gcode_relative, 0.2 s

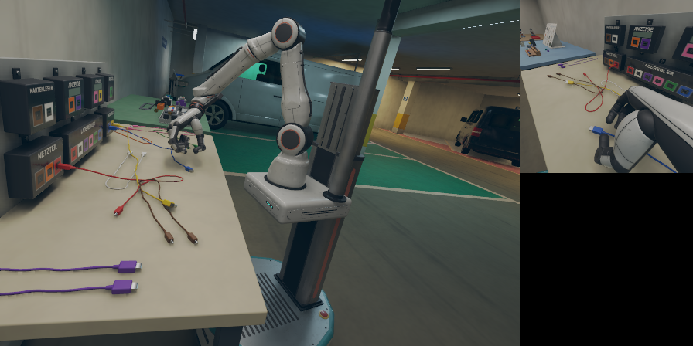R 402 -158 903, -15 50 -85, 96 27 0, 13, tips 24 42 155, 24 91 156, 9 62 105, -14 57 94, -30 56 85. Base. Camera 690 812 1210, -50 -81 -31, -86 47 18

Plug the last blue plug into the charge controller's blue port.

G91 G1 X5.8 Y15.5 Z-18.9 A0.0 B0.0 C-0.2 S12.9
